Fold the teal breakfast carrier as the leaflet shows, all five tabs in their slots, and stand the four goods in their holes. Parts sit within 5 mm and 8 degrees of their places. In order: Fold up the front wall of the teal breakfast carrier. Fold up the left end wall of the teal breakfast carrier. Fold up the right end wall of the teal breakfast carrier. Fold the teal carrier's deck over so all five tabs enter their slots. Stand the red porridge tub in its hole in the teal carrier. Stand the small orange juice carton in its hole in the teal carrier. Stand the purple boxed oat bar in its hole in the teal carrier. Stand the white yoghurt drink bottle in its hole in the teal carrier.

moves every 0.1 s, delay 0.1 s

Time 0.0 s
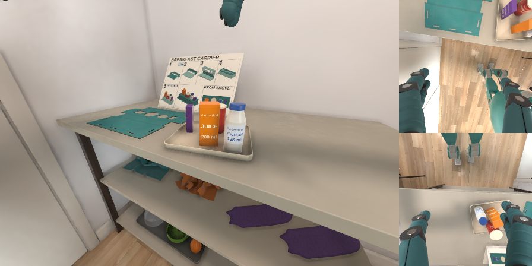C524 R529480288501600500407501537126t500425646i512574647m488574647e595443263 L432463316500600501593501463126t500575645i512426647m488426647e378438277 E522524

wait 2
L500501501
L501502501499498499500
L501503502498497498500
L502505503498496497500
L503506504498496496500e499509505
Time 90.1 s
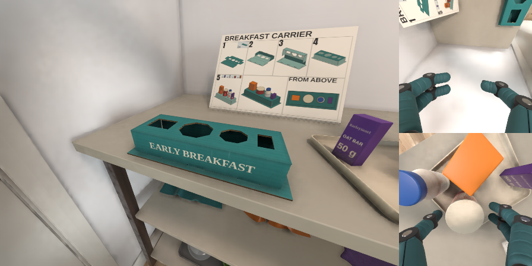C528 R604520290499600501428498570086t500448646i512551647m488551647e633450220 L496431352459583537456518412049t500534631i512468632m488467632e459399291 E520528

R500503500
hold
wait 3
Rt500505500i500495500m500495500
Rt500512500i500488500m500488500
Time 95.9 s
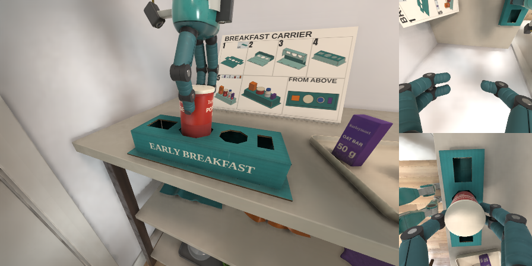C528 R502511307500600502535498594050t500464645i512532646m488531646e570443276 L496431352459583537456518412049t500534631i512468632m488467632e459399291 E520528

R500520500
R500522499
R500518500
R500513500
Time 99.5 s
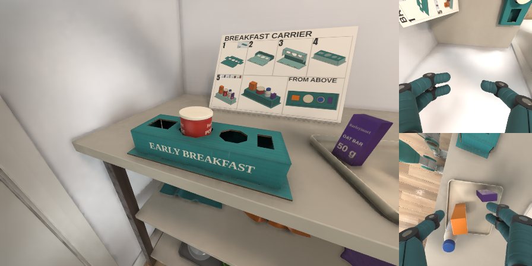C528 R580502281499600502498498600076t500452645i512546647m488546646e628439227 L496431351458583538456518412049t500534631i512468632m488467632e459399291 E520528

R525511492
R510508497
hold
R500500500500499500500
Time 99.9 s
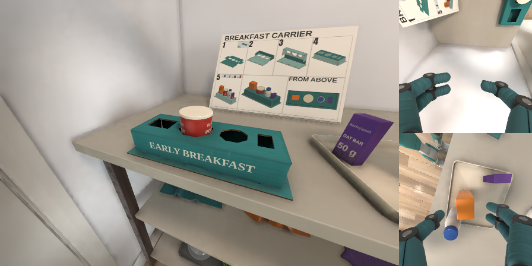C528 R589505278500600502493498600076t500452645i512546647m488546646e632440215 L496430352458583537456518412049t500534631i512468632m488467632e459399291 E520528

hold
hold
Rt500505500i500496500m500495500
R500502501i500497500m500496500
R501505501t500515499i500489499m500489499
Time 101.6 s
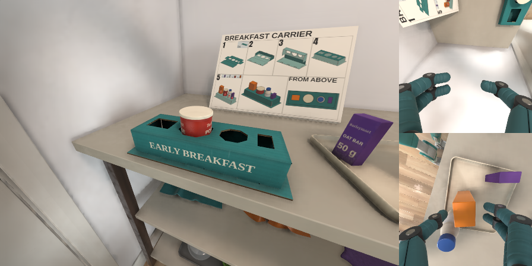C528 R590512279500600502492498600065t500458646i512541646m488540647e632442216 L496431352458583537456518412049t500534631i512468632m488467632e459399291 E520528

R499505500
R500505500
R501506500
R500506500
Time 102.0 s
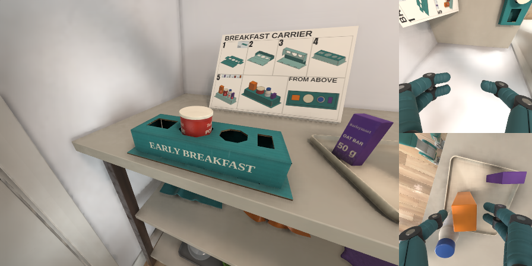C528 R590514279500600502492498600065t500458646i512541646m488540647e632443217 L496431352458583537456518412049t500534631i512468632m488467632e459399291 E520528

R500506500
R500505500
R500505500
R500504500
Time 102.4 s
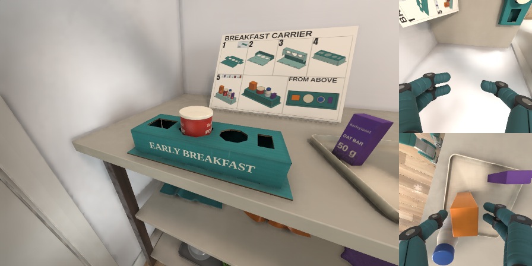C528 R590516279500600502492498600065t500458646i512541646m488540647e632444217 L496431352458583537456518412049t500534631i512468632m488467632e459399291 E520528

hold
hold
Rt500501500i500499500m500499500
Rt500509500i500491500m500491500
Rt500512500i500488500m500488500
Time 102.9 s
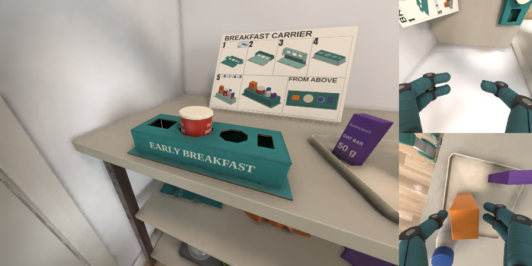C528 R590518279500600502492498600064t500459646i512540646m488540647e632445217 L496431352458583537456518412049t500534631i512468632m488467632e459399291 E520528

Rt500512500i500488500m500488500
Rt500512500i500488500m500488500
Rt500505499i500497500m500496499
Rt500514496i500490498m500490497
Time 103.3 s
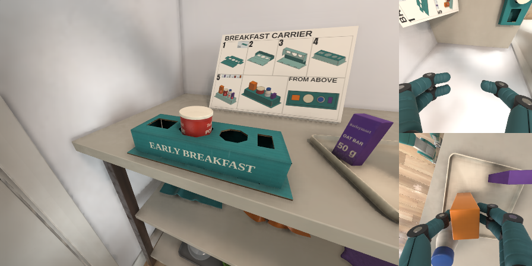C528 R590518279500600502492498600036t500473646i512526647m488526647e632445217 L496431352458583537456518412049t500534631i512468632m488467632e459399291 E520528

R500500500t500522491i500484495m500484494
Rt500526489i500480493m500480493
R498482501m500480493
R494455502t500527489i500478493m500477493
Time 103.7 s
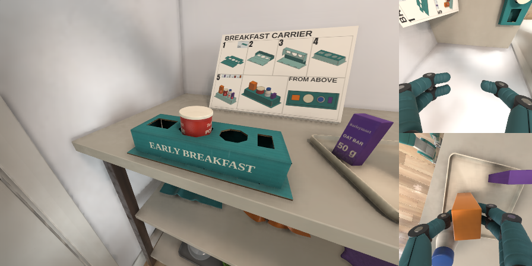C528 R590517279500600502492498600032t500476645i512525646m488525646e632445217 L496431352458583537456518412049t500534631i512468632m488467632e459399291 E520528

R483440506500501500500i500478492m500477492e493478506
R471442510e487476521
R457456515499502500500
R445476518499505500500
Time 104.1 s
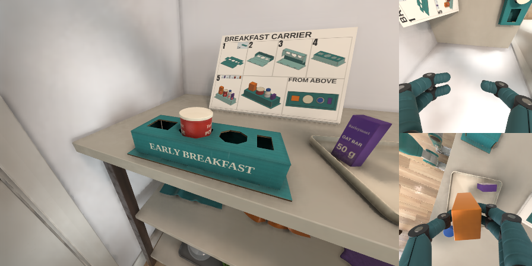C528 R580494282500600502494498600032t500476645i512525646m488524646e629437221 L496431351458583537456518412049t500534631i512468632m488467632e459399291 E520528

R439489520500508500500t500526489i500479493m500478493
R437496521500509500500
R436498521500509500500e459492551
R436499521500510500500e453491547
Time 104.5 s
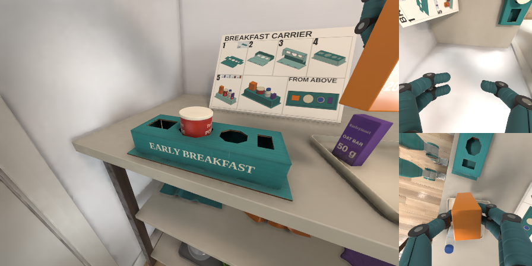C528 R554489291500600502505498600032t500476645i512525646m488524646e617433243 L496431352458583537456518412049t500534631i512468632m488467632e459399291 E520528

R437499521500510501500e450493542
R437498521501510501500e446493537
R437499521501509500500t500525490m500479493e444495532
R436499521501508500500e441499528
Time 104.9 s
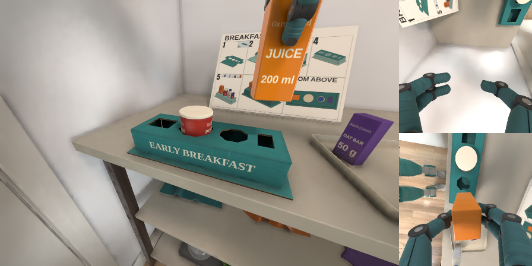C528 R526489300501600502520498598032t500476645i512525646m488524646e595429262 L496430352458583537456518412049t500534631i512468632m488467632e459399291 E520528

R436499521500507501500e439501523
R436499522501506501500e436503518
R439505522501506500500e435507513
R442510521501505501500e436510508
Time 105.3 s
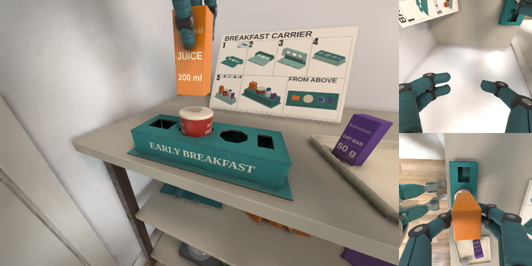C528 R501489308501600501530499596032t500476645i512525646m488524646e567430273 L496431352458583537456517412049t500534631i512468632m488467632e459399292 E520528

R459518515501504501500
R482524507
R498519502
R502508501
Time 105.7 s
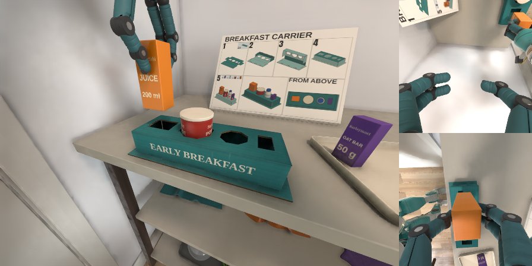C528 R483498314501600501535498594032t500476645i512525646m488524646e548436275 L496431351458583537456518412049t500534631i512468632m488467632e459399291 E520528

hold
hold
R501500499
R501504498501499499500
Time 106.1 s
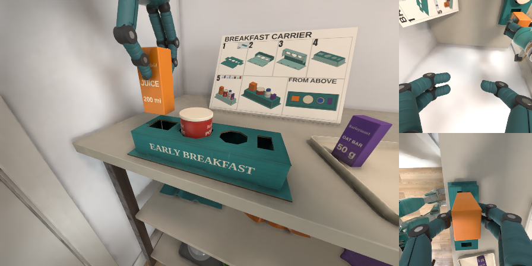C528 R483499314501600502535498594032t500476645i512525646m488524646e548437276 L496431351458583537456518412049t500534631i512468632m488467632e459399291 E520528

R501510496502498498500
R500514497502499499500
R501514499
R501511500
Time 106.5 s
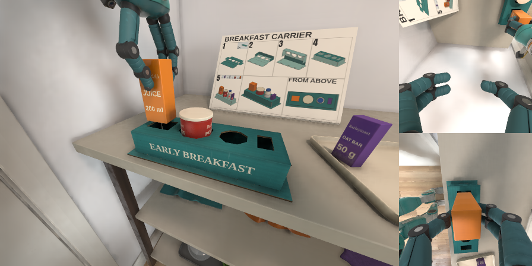C528 R484504313502600504534495594032t500476645i512525646m488524646e549439276 L496431351458583537456518412049t500534631i512468632m488467632e459399291 E520528

R500507500
R499505500
R500505500
R500504500
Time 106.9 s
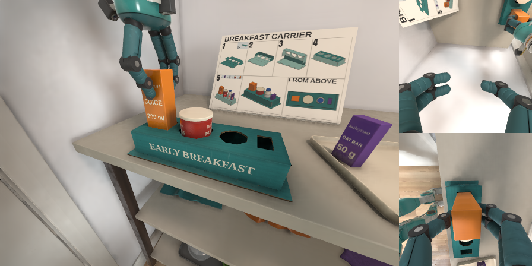C528 R484507313502600504534495594032t500476645i512525646m488524646e549441277 L496431351458583537456518412049t500534631i512468632m488467632e459399291 E520528

hold
hold
hold
R500509499
R500520499e499507502
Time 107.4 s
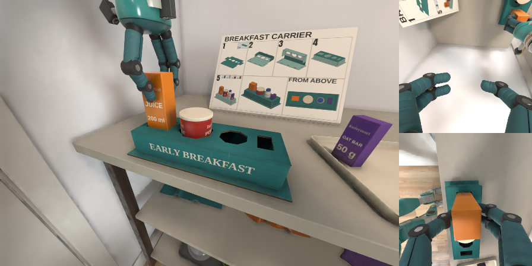C528 R484508313502600504534495594032t500476645i512525646m488524646e549441277 L496431351458583537456518412049t500534631i512468632m488467632e459399291 E520528

R500522500
R500517501
R500511500
R500509499
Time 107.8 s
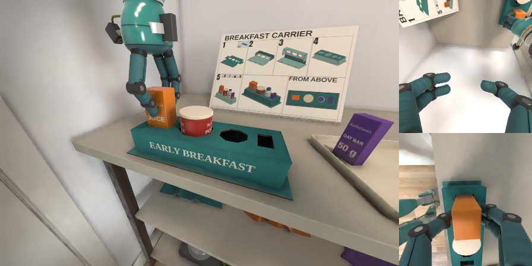C528 R484516313502600504534495594032t500476645i512525646m488524646e549444278 L496430352458583537456518412049t500534631i512468632m488467632e459399291 E520528

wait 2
R501501500t500519494i500484495m500484495
Rt500506499i500494499m500494499
Rt500499500i500501500m500501500
Rt500498500i500502500m500502500
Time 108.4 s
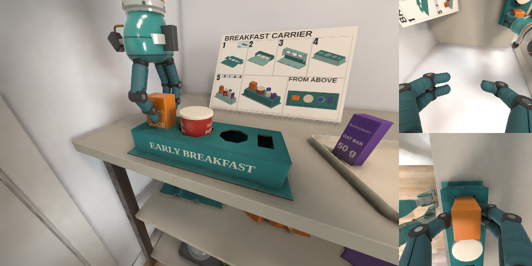C528 R484518313502600505534495594033t500474645i512525646m488525647e549446278 L496431352458583537456518412049t500534631i512468632m488467632e459399291 E520528

Rt500497500i500503500m500503500
R500501500t500497500i500504500m500504500
Rt500491500i500509500m500509500
hold
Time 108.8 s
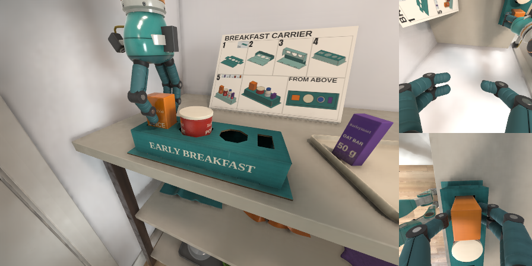C528 R484519313502600504534495594041t500471645i512529646m488529647e549446278 L496431352458583537456518412049t500534631i512468632m488467632e459399291 E520528

hold
hold
R500496500
R502475500500499500500
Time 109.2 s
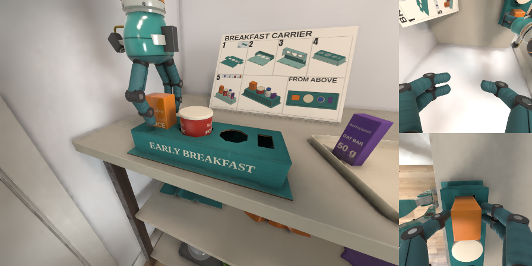C528 R484518313502600504534495594054t500464645i512536646m488535646e549446278 L496431352458583537456518412049t500534631i512468632m488467632e459399291 E520528

R507454499500496500500
R524457496500484500500e527475495
R544474493500472499500e547483494
R556489492499466499500e557494493
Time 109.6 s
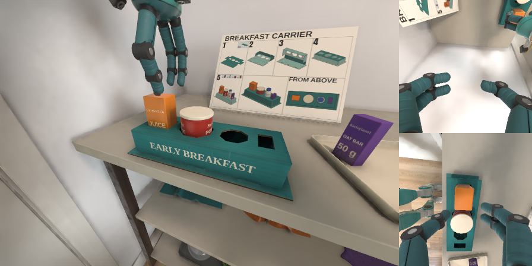C528 R491503312501600505517495598055t500464645i512536646m488535646e555438277 L496431351458583537456518412049t500534631i512468632m488467632e460399291 E520528

R559497491499463500500t500499500e560502490
R560501490499462500500e561505485
R560499490500462499500e557506481
R560501490499462499500e552507478
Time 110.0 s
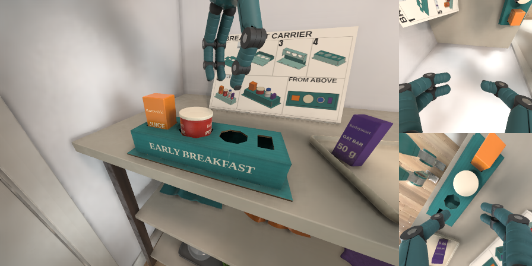C528 R517501308499600505463495593055t500463645i512536646m488535646e581437272 L496431352458583537456518412049t500534631i512468632m488467632e459399291 E520528

R560501491499462499500e551507473
R560500492500462499500e546507471
R560500491500461499500e542508469
R560500491499461499500e538507467
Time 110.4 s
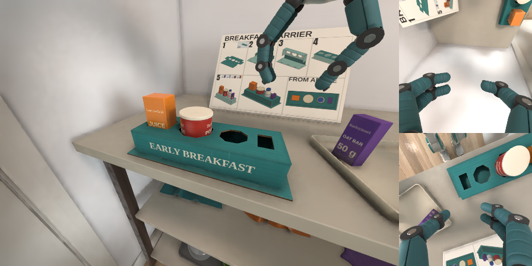C528 R543501304497600503418496558055t500463645i512536646m488535646e604441260 L496431352458583537456518412049t500534631i512468632m488467632e459399291 E520528

R559501491499462499500e534507466
R556508492500464499500e529507467
R549516493500468499500
R530521496500480500500
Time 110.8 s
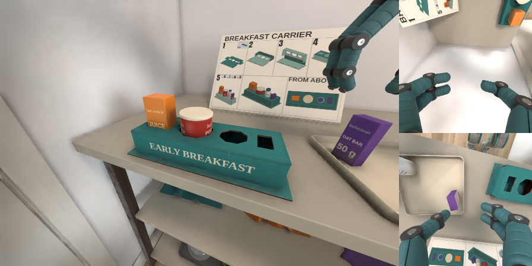C528 R569504300497600501400497507056t500463645i512536646m488535646e619444245 L496431351458583537456518412049t500534631i512468632m488467632e459399291 E520528

R510522499
R500514500500499499500
hold
hold
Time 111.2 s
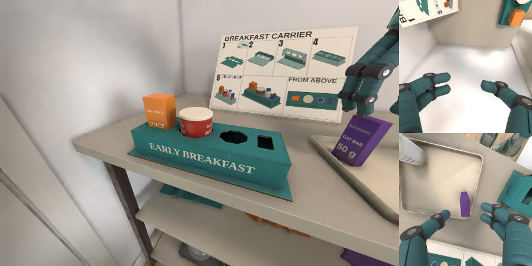C528 R573511299497600500400497495056t500463645i512536646m488535646e623448241 L496431352458583537456518412049t500534631i512468632m488467632e459399291 E520528

hold
Rt500504500i500496500m500497500
R500502500t500507499i500495499m500495499
R499504500t500503500i500497500m500497500
R499506499t500508499i500494499m500494499
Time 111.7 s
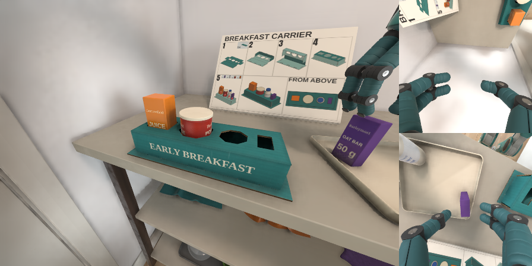C528 R573511299497600500400497495050t500466645i512533646m488533646e623448241 L496431351458583537456518412049t500534631i512468632m488467632e459399291 E520528

R500506499500501500500t500499501i500500501m500500501
R500506500
R500506500
R500506500m500501500
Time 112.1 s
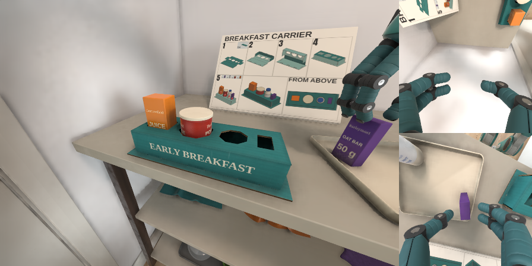C528 R573514299497600500400497496046t500468645i512531646m488531647e623450242 L496431351458583537456518412049t500534631i512468632m488467632e459399291 E520528

R500506500
R500506500
R500505500
R500505500
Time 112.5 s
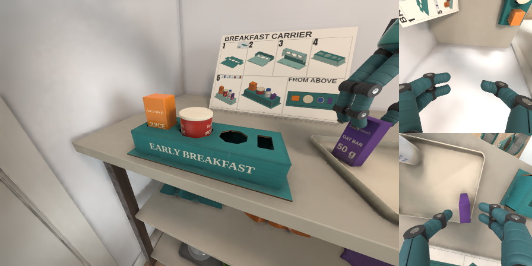C528 R573517299497600500400497496048t500467646i512532647m488532647e623451242 L496431351458583537456518412049t500534631i512468632m488467632e459399291 E520528

R500506500
R500506500
R500505500
R500505500
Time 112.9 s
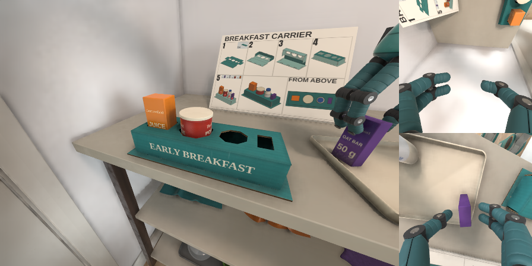C528 R573519299497600500400497496048t500467646i512532647m488532647e623452242 L496431351458583537456518412049t500534631i512468632m488467632e459399291 E520528

R500506500
R500504500
hold
R500500500
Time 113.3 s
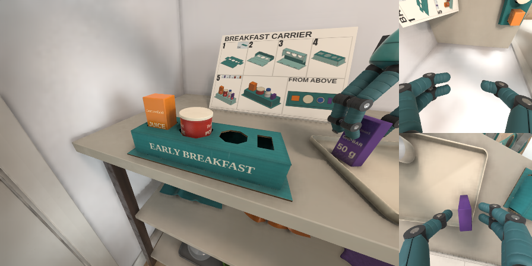C528 R573521299497600500400497496048t500467646i512532647m488532647e623453242 L496431351458583537456518412049t500534631i512468632m488467632e459399291 E520528

hold
Rt500502500i500498500m500498500
Rt500510500i500490500m500490500
Rt500512500i500488500m500488500
Rt500512500i500488500m500488500
Rt500511500i500488500m500488500
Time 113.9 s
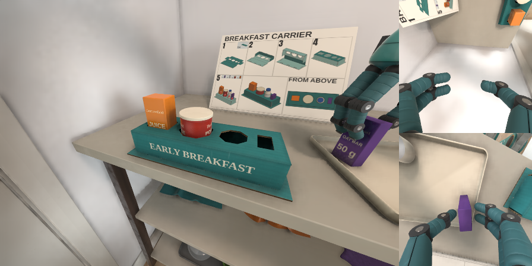C528 R573521299497600500400497496029t500477646i512523647m488523647e623453242 L496431351458583537456518412049t500534631i512468632m488467632e459399291 E520528

Rt500506498i500495498m500495498
Rt500516494i500488496m500488496
Rt500525488i500481492m500482492
R500499500t500527486i500478491m500479491
